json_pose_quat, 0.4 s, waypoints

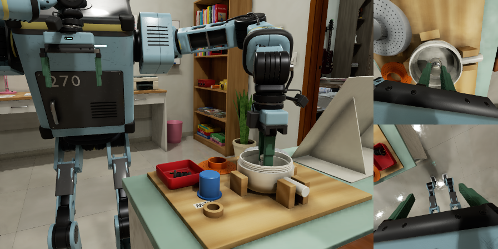R 299 2 253, 0 0 -100, 0 -100 0, 110. L 527 432 81, 0 1 -100, 97 -23 0, 23. Base. Camera 1043 99 297, -94 26 -22, 27 96 0
{"right": {"position": [0.299, 0.002, 0.253], "rotation": [0.000, -1.000, 0.000, 0.000], "gripper": 0.110}, "left": {"position": [0.527, 0.432, 0.081], "rotation": [0.006, -0.783, -0.621, -0.004], "gripper": 0.023}, "base": [0.000, 0.000, 0.000]}

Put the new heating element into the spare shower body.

{"left": {"gripper": 0.040}}
